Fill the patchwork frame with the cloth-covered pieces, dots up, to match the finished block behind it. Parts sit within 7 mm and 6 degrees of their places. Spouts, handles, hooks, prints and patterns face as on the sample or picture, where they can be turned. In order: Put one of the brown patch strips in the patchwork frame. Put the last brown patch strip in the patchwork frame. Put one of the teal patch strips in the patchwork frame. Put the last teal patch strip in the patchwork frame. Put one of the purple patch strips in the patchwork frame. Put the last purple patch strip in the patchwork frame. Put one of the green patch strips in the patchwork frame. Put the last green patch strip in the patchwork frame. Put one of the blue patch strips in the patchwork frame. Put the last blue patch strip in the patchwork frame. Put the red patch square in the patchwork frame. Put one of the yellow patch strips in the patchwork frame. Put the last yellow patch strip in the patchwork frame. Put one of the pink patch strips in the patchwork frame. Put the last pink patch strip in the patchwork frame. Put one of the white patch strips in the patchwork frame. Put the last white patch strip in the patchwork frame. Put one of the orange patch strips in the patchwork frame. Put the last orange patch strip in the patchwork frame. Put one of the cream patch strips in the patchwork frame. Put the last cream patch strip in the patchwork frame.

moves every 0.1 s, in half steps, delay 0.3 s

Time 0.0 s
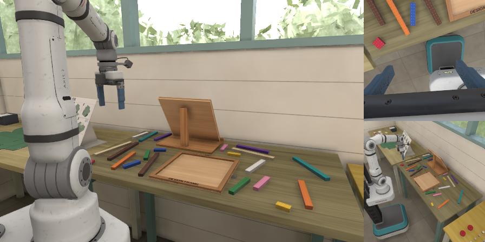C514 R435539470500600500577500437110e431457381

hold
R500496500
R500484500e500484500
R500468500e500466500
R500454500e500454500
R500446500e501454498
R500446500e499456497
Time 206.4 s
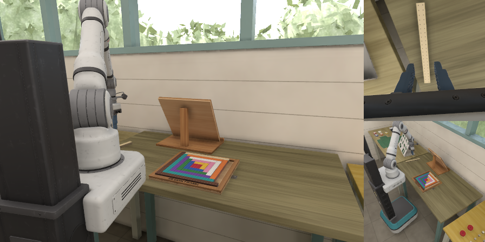C514 R411581549500600500579500439034e422455485

R501582498
R500580500
R500562500
R500542500
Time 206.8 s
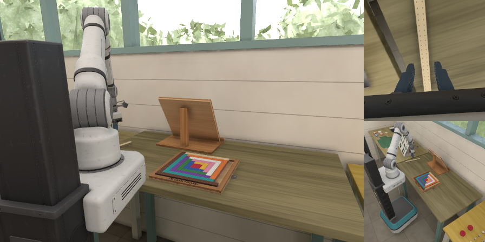C514 R411594549500600500579500439034e421461491

R501524498
R501512498
hold
hold
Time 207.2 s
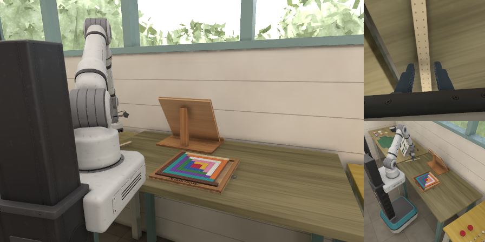C514 R411606549500600500579500439034e420469498

R498500499500500500466
hold
hold
R500500500
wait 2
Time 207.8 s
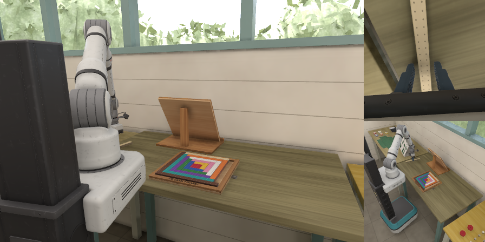C514 R411607549500600500579500439034e420470499

hold
hold
hold
hold
hold
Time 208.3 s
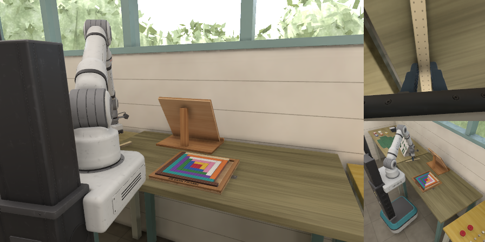C514 R411607549500600500579500439020e420470499

hold
R500488500
R503476499
R510466495
R522462488500498500500
R542462474500496500500
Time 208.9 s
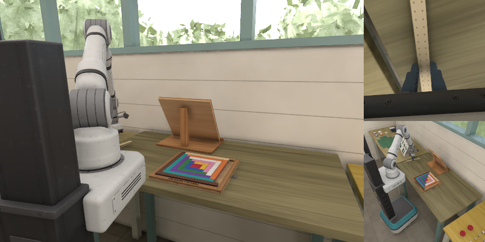C514 R411606549500600500579500439019e420470499

R561466463
R582474452500496500500
R592482447498496499500
R597492443498496499500
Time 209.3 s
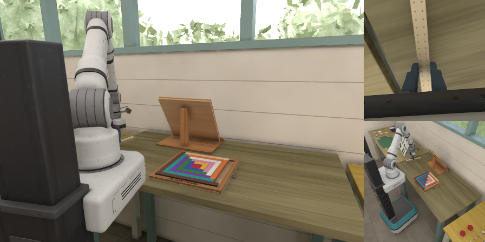C514 R417598545500600500580500441019e423464494

R598498441498496499500
R600500442500496500500
R599500444500496500500
R597498443501496498500
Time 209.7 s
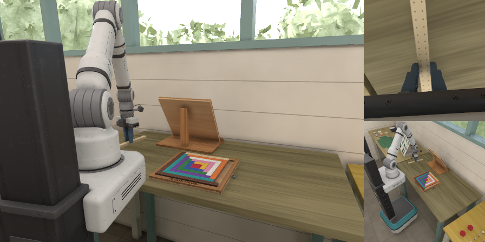C514 R436595534500600500582500443019e434457488

R598500441499496497500
R598500441498496499500
R600500442498496499500
R599498444498496499500
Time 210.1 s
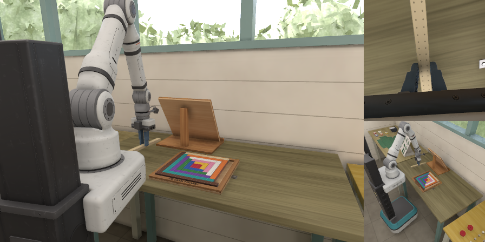C514 R457595522500600500584501445019e447453483

R597498443501496498500
R598500441501496498500
R600500442498496499500
R600500442498496499500
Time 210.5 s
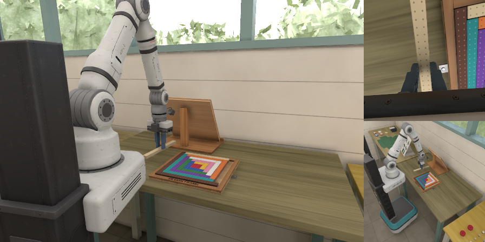C514 R477595510499600500585500448019e460452477

R599500444498496499500
R599500444498496499500
R600500442498496499500
R600500442501496498500
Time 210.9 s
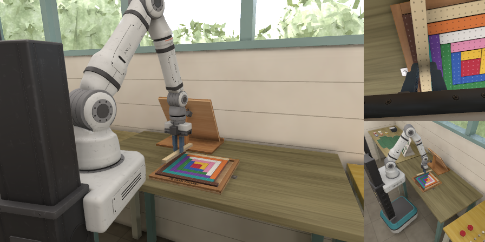C514 R497595498499600500587501450019e472452469

R600498442501496498500
R599500444498496499500
R596504445498496499500
R587508451498496499500
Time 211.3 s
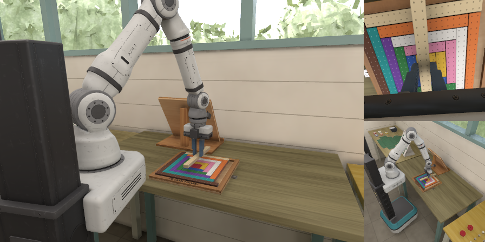C514 R518595486499600500588501453019e484453461

R574506457500496500500
R552506469
R532504482501498498500
R514502492
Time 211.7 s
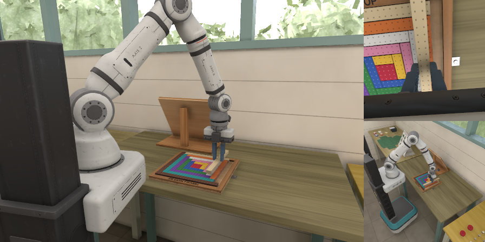C514 R535596476499600500589500455019e494457454

R504500498
hold
hold
R499510502
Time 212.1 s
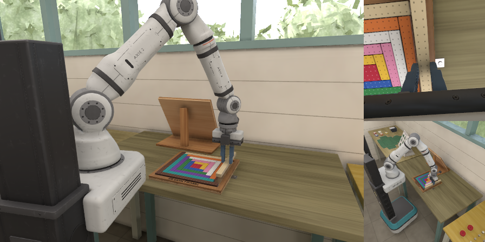C514 R543597472500600500590500457019e499459451

R499520502
R500524500
R498520499
R497514498
R494508498
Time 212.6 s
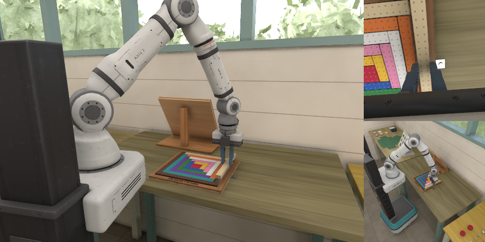C514 R543599472500600500590500457019e500461451

R490502496
R489500495
R490498496
R492498497
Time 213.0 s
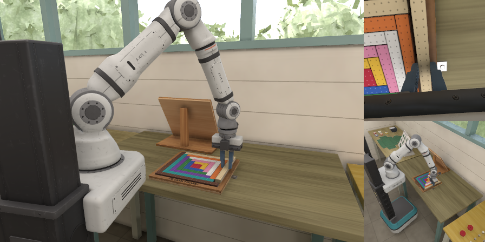C514 R542603472500600500590500457019e501463452

R496500500
R499502502
R499504502
R500506500
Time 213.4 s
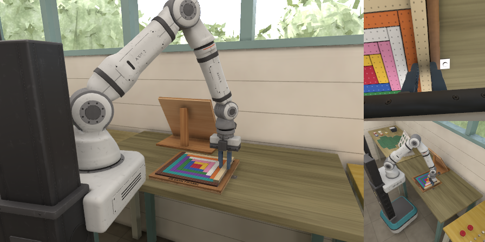C514 R540602471500600500590500457019e501462452

R500506500
R503504499
hold
hold
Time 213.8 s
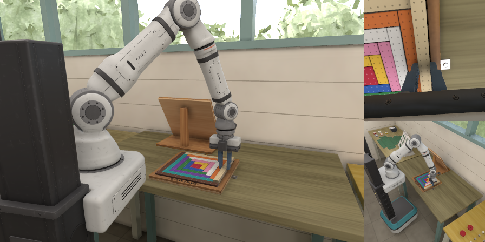C514 R541603471500600500590500457019e501462452

hold
R500500500500500500510
R500500500500500500508
hold
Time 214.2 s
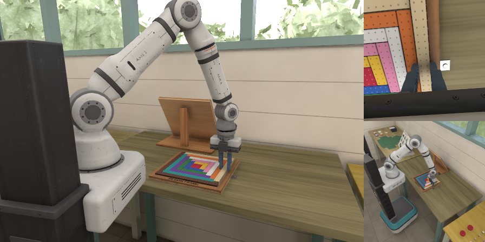C514 R541604471500600500590500457019e502463452

hold
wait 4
R486478500
R468456501500500500540
R452434501500500500540
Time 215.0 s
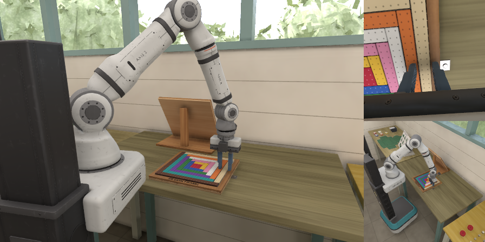C514 R541604471500600500590500457027e502463452

R445426501500500500540
R444420503500500500540
R444420503499500502540
R444420503499500502540
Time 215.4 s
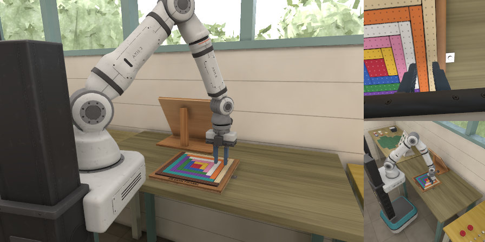C514 R535596471500600500590500457028e495456451

R442420502499500502540
R442420502500500500540
R444422503500500500537
R452432501
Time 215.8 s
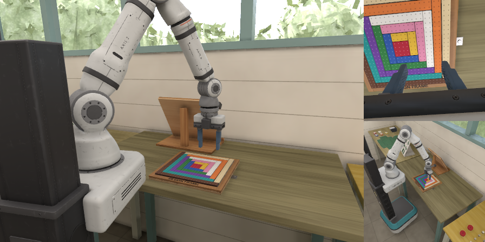C514 R524579472500600500590500457064e478444446

R461446502
R478468501
hold
hold
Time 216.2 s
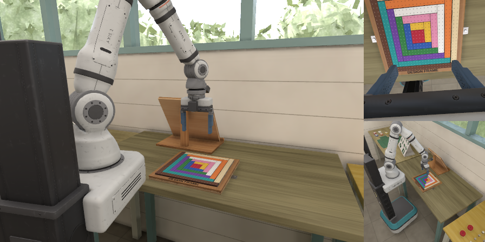C514 R513565472500600500590500457095e461435438

hold
hold
hold
hold
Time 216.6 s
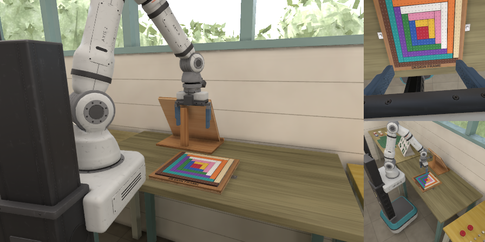C514 R510560472500600500590500457110e457434435

hold
hold
hold
hold
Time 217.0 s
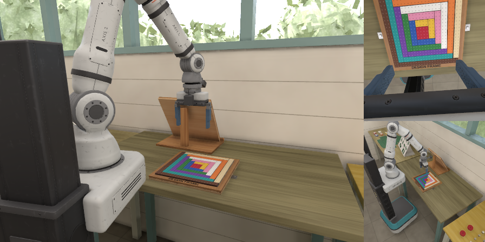C514 R510560472500600500590500457110e457434435

hold
hold
hold
hold
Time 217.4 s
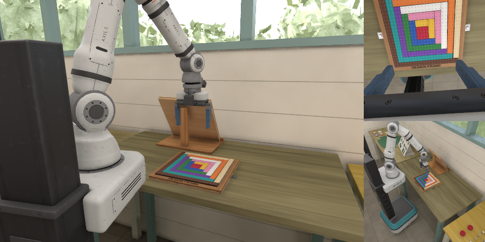C514 R510560472500600500590500457110e457434435

done
